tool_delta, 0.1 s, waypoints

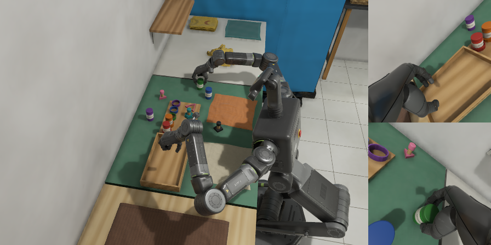R 87 1277 1625, 0 100 0, -95 0 31, 33, tips 15 21 125, 24 69 126, 7 68 125, -10 41 58, -21 41 53. L -68 1156 981, 0 100 0, 92 0 -39, 38, tips 15 -21 124, 24 -73 125, 6 -74 125, -10 -41 66, -22 -39 59. Base. Camera 1327, -1 71 71, 100 1 0

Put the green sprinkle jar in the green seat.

R500500470500500500486t501517496i498491497m500492497r500500499l500501499 L500500500500500500499t500500500i500501500r500500499l500500500
